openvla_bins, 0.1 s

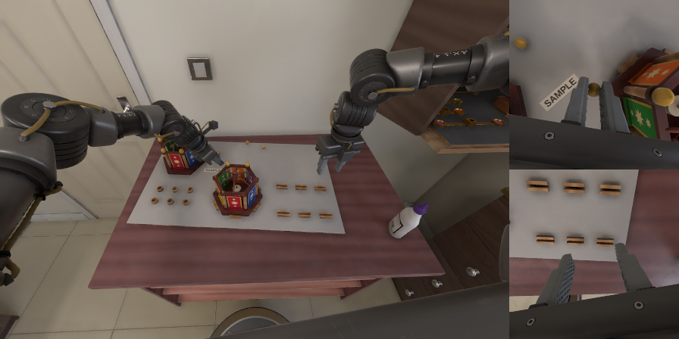R 230 -2 612, 0 66 75, 97 -17 15, 50. L -140 -34 781, 38 39 84, 56 62 -55, 15. Base. Camera 663, 0 -66 -75

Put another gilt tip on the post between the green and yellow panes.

128 128 128 128 128 128 115 128 123 112 128 128 128 0 128 128 128
